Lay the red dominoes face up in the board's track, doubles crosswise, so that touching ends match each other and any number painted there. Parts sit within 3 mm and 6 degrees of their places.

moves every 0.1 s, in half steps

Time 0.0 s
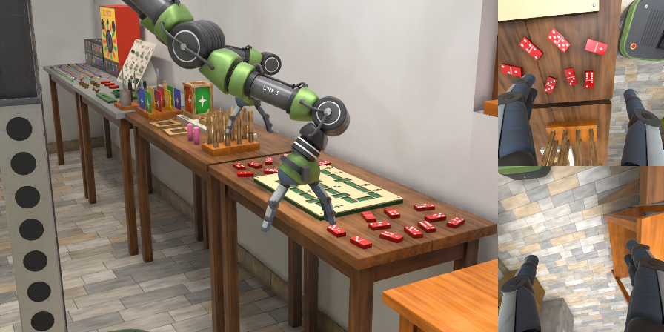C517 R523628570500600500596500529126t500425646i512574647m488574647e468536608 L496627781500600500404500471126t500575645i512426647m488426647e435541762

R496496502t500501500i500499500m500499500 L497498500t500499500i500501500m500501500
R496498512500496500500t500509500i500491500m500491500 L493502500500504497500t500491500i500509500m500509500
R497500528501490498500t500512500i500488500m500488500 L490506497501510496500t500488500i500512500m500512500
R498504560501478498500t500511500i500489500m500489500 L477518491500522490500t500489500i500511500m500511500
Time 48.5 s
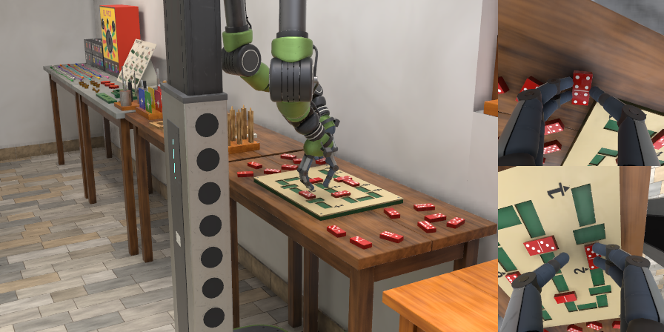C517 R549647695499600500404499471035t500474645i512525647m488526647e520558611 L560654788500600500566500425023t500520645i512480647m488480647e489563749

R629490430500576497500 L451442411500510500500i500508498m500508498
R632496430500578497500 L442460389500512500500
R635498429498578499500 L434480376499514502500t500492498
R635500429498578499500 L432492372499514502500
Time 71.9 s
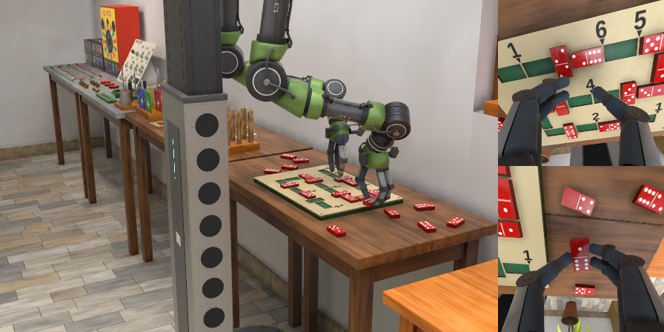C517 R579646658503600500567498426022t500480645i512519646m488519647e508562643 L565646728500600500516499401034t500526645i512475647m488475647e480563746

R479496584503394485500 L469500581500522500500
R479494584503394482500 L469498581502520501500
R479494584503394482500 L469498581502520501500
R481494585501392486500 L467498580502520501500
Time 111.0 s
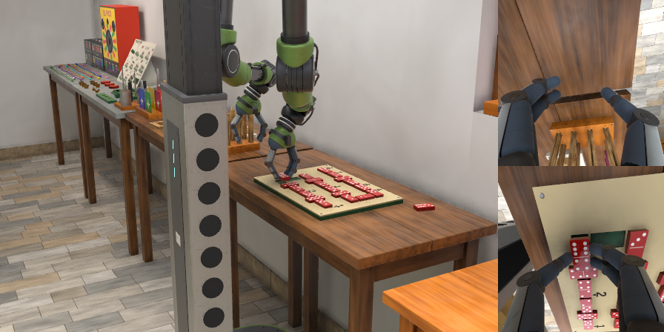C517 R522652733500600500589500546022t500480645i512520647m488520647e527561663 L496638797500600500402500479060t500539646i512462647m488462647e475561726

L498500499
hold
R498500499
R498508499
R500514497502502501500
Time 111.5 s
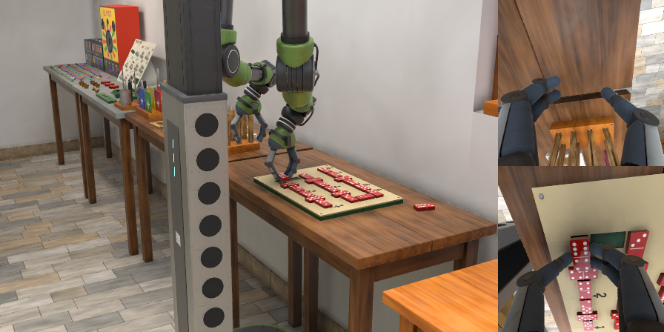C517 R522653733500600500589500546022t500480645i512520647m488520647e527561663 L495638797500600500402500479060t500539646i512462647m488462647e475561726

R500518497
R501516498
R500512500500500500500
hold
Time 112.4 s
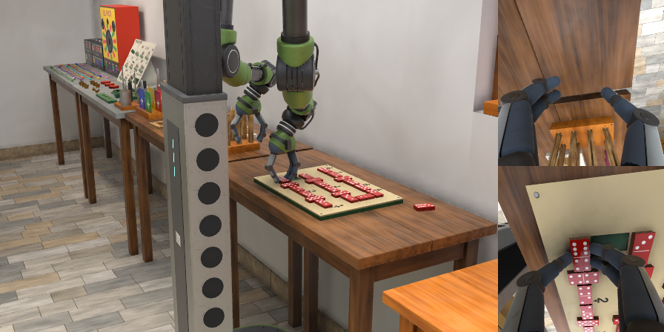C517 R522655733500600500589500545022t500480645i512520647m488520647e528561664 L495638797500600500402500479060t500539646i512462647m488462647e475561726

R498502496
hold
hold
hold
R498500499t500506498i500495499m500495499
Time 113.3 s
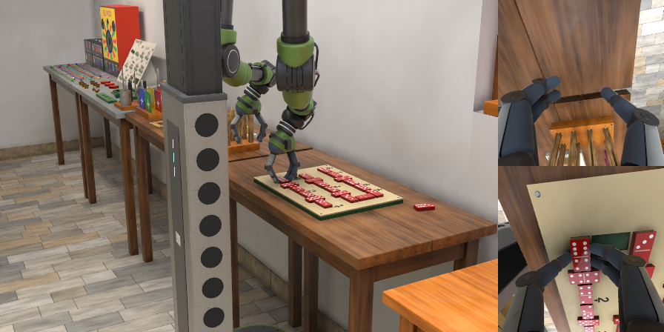C517 R522655732500600500589500545026t500478645i512521647m488521647e527561664 L495638797500600500402500479060t500539646i512462647m488462647e475561726

R507466493502496501500t500496500i500504500m500505500
R538454478506484499500t500496500i500504500
R573452457511472498500
R606460436517460493500t500498500
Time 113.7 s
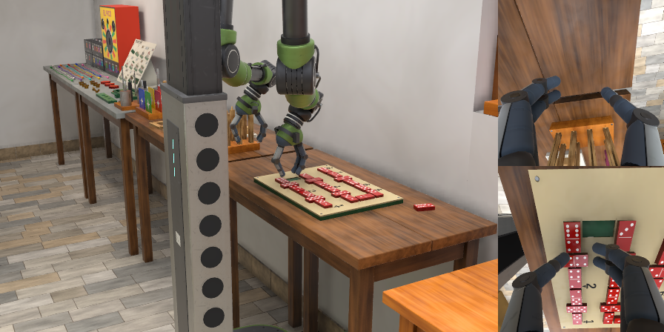C517 R529648728500600504584498554034t500474645i512525647m488525647e527562658 L495638797500600500402500479060t500539646i512462647m488462647e475561726

R624472424524454488500
R634484419519450484500
R637492419511448481500
R637498419500448480500
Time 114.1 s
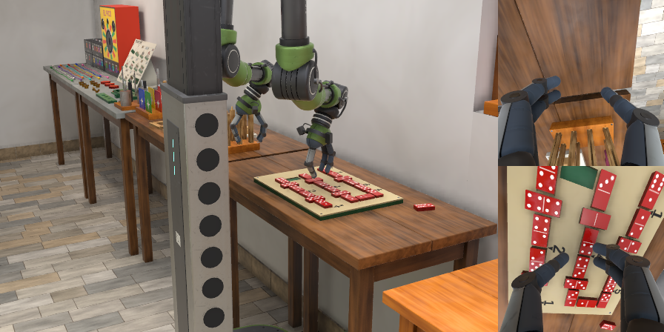C517 R552645716505599516564485575035t500473645i512526647m488526647e526563646 L495638797500600500402500479060t500539646i512462647m488462647e475561726

R636500421494448481500
R638500422488448482500
R639500423487448483500
R641502421483448490500
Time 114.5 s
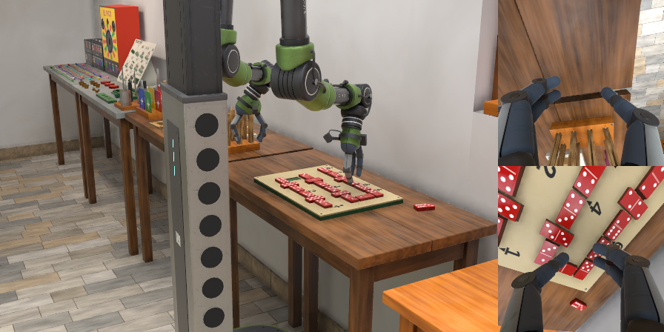C517 R576645703509599514537484592035t500473645i512526647m488526647e526563645 L495638797500600500402500479060t500539646i512462647m488462647e475561726

R642504422477448498500
R641506421475448507500
R641508424476446512500
R638510425482448512500
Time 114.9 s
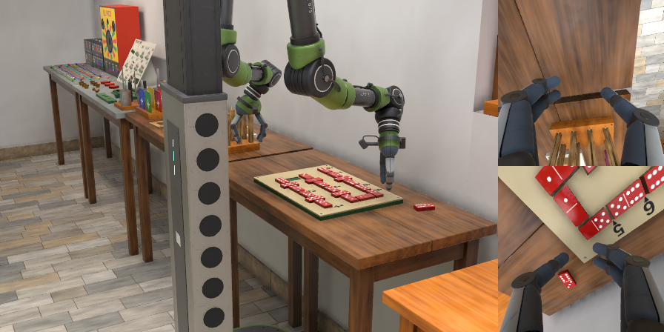C517 R600646690502600503507497600035t500473645i512526647m488526647e536562652 L496638797500600500402500479060t500539646i512462647m488462647e475561726

R631512427490450507500
R613518436494456501500
R590524447498464499500
R556528467
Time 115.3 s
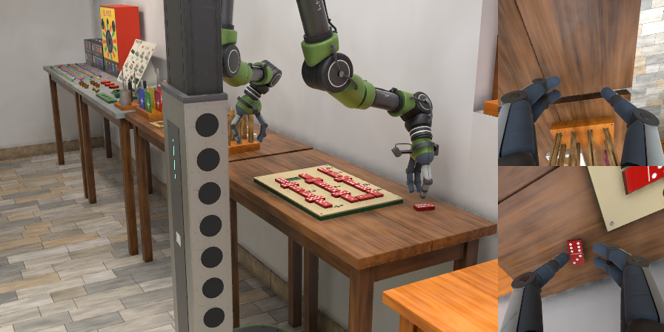C517 R618650679499600500483499599035t500473645i512526647m488526647e547560656 L496638797500600500402500479060t500539646i512462647m488462647e475561726

R529528484500488497500
hold
R501508498
hold
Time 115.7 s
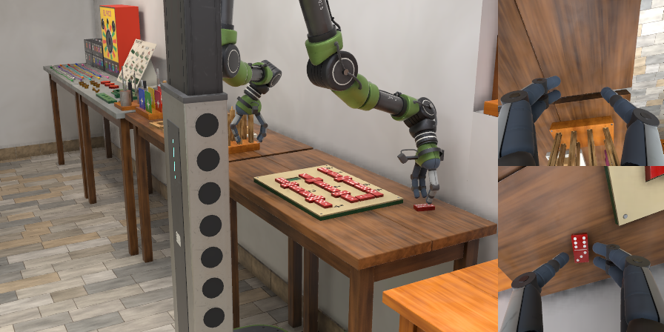C517 R621653678500600500480500598035t500473645i512526647m488526647e550559657 L496638797500600500402500479060t500539646i512462647m488462647e475561726

hold
hold
R500512500
R500526500
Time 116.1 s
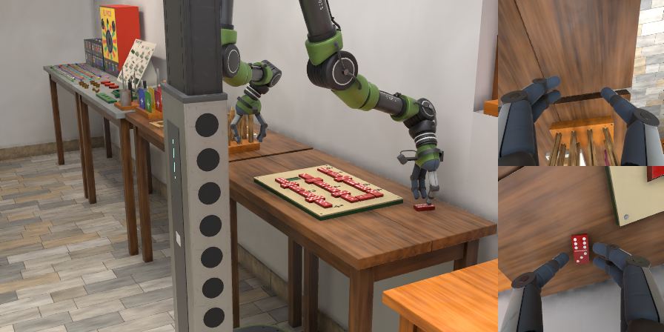C517 R621654678500600500480500598035t500473645i512526647m488526647e550559657 L495638797500600500402500479060t500539646i512462647m488462647e475561726

R500532500
R498530499
R498518499
hold
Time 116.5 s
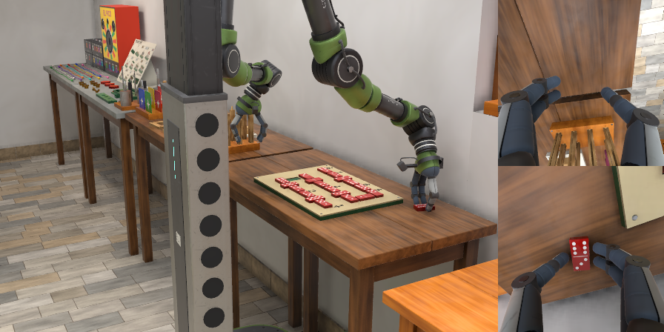C517 R621659678500600500480500598035t500473645i512526647m488526647e553557659 L496638797500600500402500479060t500539646i512462647m488462647e475561726

hold
R498500499
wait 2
Rt500505500i500494500m500494500
hold
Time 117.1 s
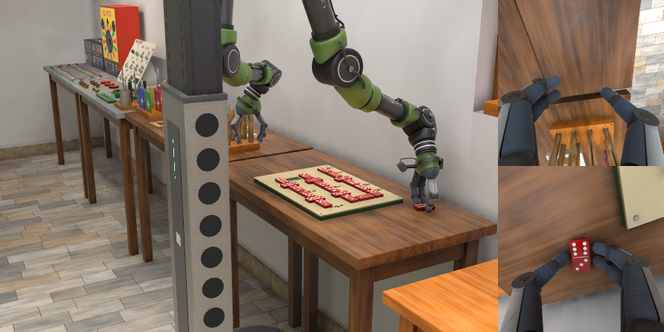C517 R621659678500600500480500598034t500474645i512525647m488525647e554557659 L496638797500600500402500479060t500539646i512462647m488462647e475561726

Rt500505500i500494500
Rt500505500i500494500m500494500
Rt500505500i500494500m500494500
Rt500501499i500498499m500499499
Rt500504498i500496498m500497498
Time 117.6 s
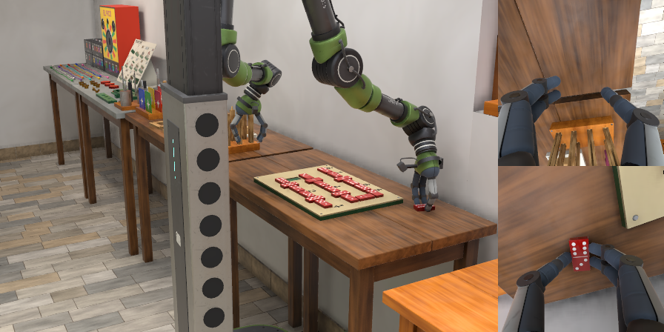C517 R621659678500600500480500598024t500478646i512519648m488519647e554557659 L496638797500600500402500479060t500539646i512462647m488462647e475561726

Rt500508497i500494497m500495497
Rt500510497i500493498m500493498
Ri500493498
R498490499
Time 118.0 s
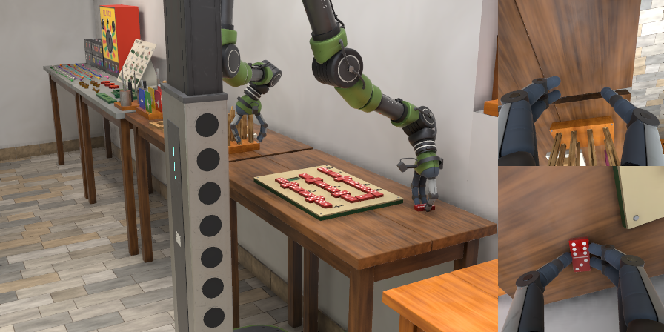C517 R621659678500600500480500598023t500479645i512519647m488519646e554557659 L496638797500600500402500479060t500539646i512462647m488462647e475561726

R498476499
R484456508
R459436527500496500500
R427434551500494500500
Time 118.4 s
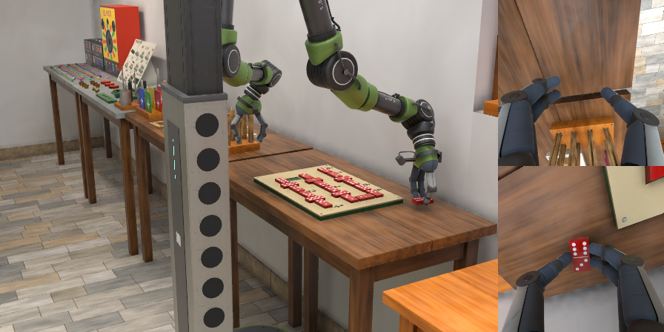C517 R619653680500600500480500598022t500479645i512519647m488519647e548559657 L496638797500600500402500479060t500539646i512462647m488462647e475561726

R396450568500492500500
R379472583500490500500
R371488587500488500500
R368496590502488501500
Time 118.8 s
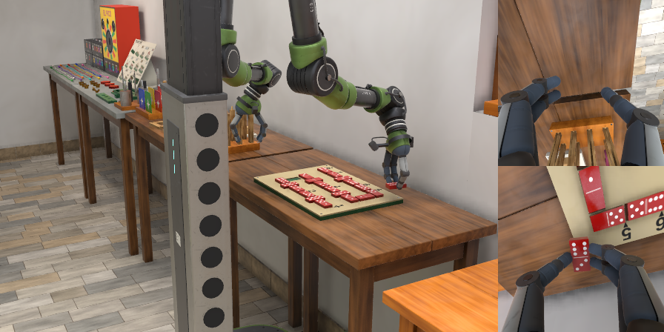C517 R600646693501600500474501597022t500479645i512519647m488519647e536562654 L495638797500600500402500479060t500539646i512462647m488462647e475561726

R368500590502488501500
R368500590502488501500
R367500589500488503500
R367500589500490503500
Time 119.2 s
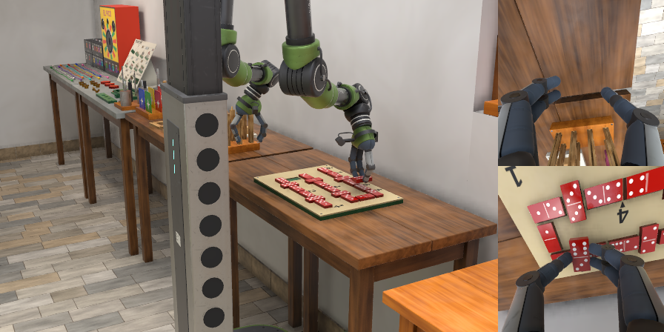C517 R581646706501600500468501595022t500479645i512519647m488519647e531562654 L496638797500600500402500479060t500539646i512462647m488462647e475561726

R366500591500490503500
R366500591502490501500
R367500592502488501500
R370502588502488501500
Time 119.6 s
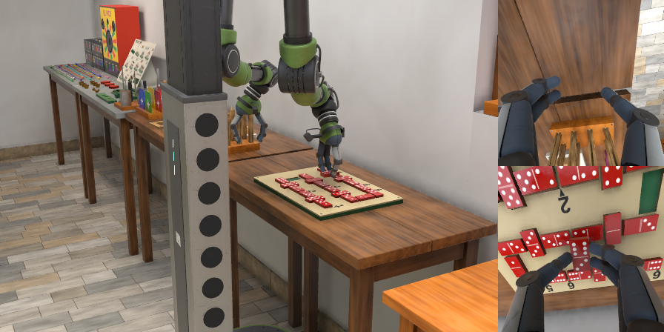C517 R556646724501600500462500592022t500479645i512519647m488519647e529562661 L496638797500600500402500479060t500539646i512462647m488462647e475561726

R371504587500488503500
R382510578500490503500
R400516566500492503500
R429522547
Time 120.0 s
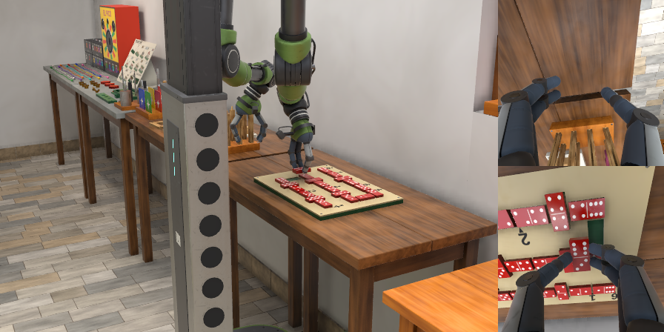C517 R536648737500600500456500590022t500479645i512519647m488519647e525558674 L495638797500600500402500479060t500539646i512462647m488462647e475561726

R460526525500496500500
R481522509
hold
R498504499502500501500
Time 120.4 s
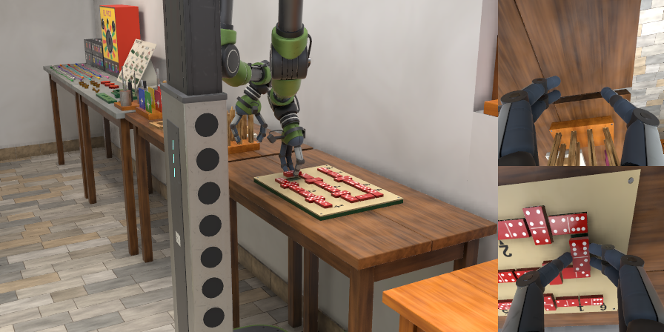C517 R530652741501600499454501589022t500479645i512519647m488519647e524556680 L495638797500600500402500479060t500539646i512462647m488462647e475561726

hold
hold
hold
R498506499
